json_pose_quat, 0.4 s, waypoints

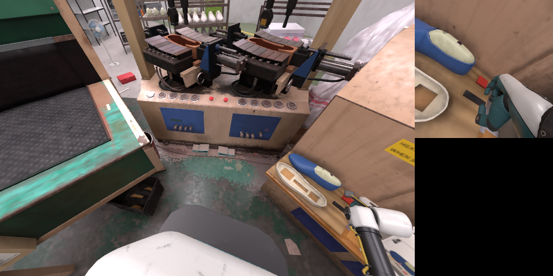R 420 -536 774, 0 1 -100, 83 -55 -1, 13, tips 17 27 107, 17 67 107, 6 43 75, -10 40 66, -22 39 60. Base. Head 19 50. Camera 71 19 1478, 59 22 -78, 33 -94 -1
{"arm": {"position": [0.420, -0.536, 0.774], "rotation": [0.004, -0.881, -0.473, 0.000], "gripper": 0.013, "thumb": [0.017, 0.027, 0.107], "index": [0.017, 0.067, 0.107], "middle": [0.006, 0.043, 0.075], "ring": [-0.010, 0.040, 0.066], "little": [-0.022, 0.039, 0.060]}, "base": [0.000, 0.000, 0.000], "head": [0.336, 0.871]}

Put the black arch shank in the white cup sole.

{"arm": {"position": [0.426, -0.548, 0.773], "rotation": [0.001, -0.881, -0.473, 0.000], "index": [0.017, 0.067, 0.108], "ring": [-0.010, 0.041, 0.065], "little": [-0.022, 0.040, 0.059]}}
